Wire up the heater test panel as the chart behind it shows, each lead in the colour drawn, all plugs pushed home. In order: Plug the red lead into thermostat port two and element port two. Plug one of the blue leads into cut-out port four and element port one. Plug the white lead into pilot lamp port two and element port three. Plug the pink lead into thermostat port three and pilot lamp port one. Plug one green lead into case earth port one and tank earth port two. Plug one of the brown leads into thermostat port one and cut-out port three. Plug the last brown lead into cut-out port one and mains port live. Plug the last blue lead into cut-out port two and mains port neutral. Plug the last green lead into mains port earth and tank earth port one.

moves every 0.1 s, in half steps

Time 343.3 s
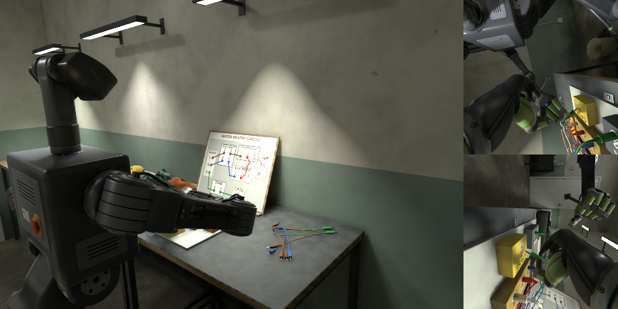C512 R435618540510561579403488522003t517532607i519554608m507545564r490543556l478541551e501581438 L413599529588547501493511599011t517472606i517434608m506456574r490460565l479461559e316586507

L517496399500518494500e494518477
L516498409500516494500e496516482
L512498431499512496500
L508498455499508499500
L504498476499506499500
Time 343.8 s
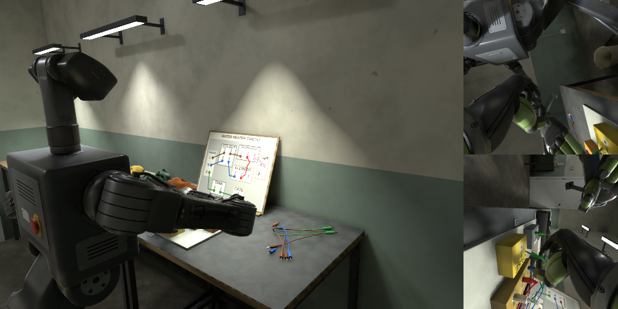C512 R435618540510561579403488522003t517532607i519554608m507545564r490543556l478541551e501581438 L417599510589544490505511599011t517472606i517434608m506456574r490459566l479461559e314589503

hold
R500498497
hold
R499498496
R494502494
R490506496
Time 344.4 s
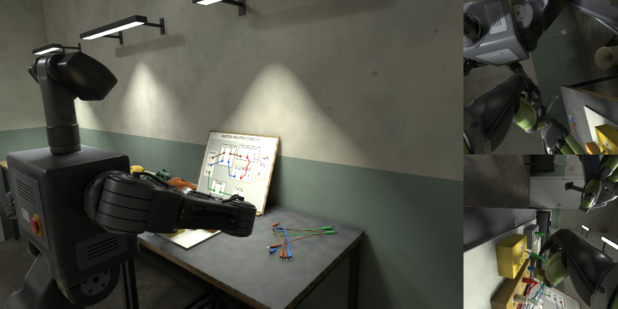C512 R434619540510561579403488522003t517532607i519554608m507545564r490543556l478541551e500582438 L417599510589544490506512599011t517472606i517434608m506456574r490459566l479461559e315590503

R491504497
hold
hold
R500504492
R498508487
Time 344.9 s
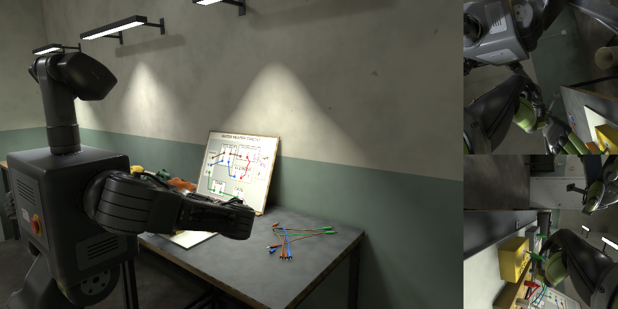C512 R433620539510561579403488522003t517532607i519554608m507545564r490543556l478541551e500584438 L417599510589544490506512599011t517472606i517434608m506456574r490459566l479461559e315590503

R497508489
R500508494
R500506497
hold
R497500494
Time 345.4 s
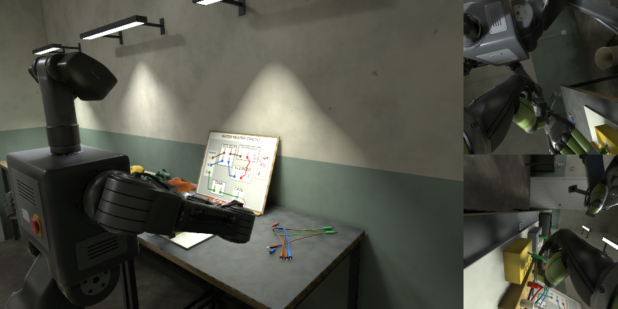C512 R433622538510561579403488522003t516532607i519554608m507545564r490543556l478541551e499585437 L417599510589544490506512599011t517472606i517434608m506456574r490459566l479461559e315590503

R497496492
R497496489
R494494486
R491496483
R493498485
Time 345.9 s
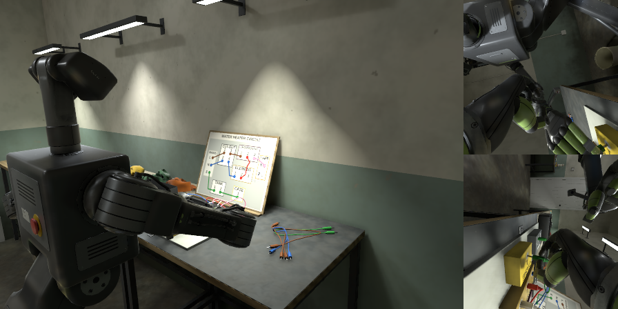C512 R431622535510561579403488522003t516532607i519554609m507545564r490543556l478541551e500588435 L417599510589544490506512599011t517472606i517434608m506456574r490459566l479461559e315590503

R494500489
R496502493
R499504496
R501504496t500502498i502493495
R500506497t500503498i502492495m500500499
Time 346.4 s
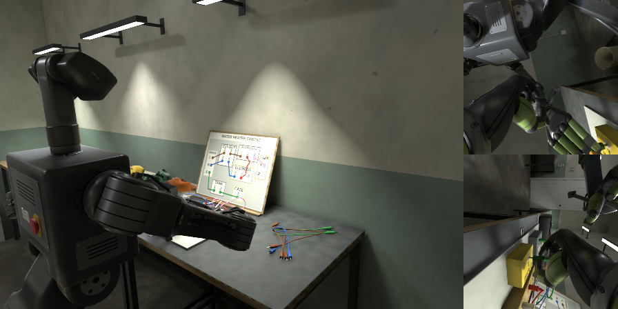C512 R431622534510561579403488522003t516532606i520554608m507545564r490543556l478541551e500589434 L417599510589544490506512599011t517472606i517434608m506456574r490459566l479461559e315590503

R499506499t501504497i502491494
Rt501505497l500501500
Rt501506496i500490493
hold
Rt502505496
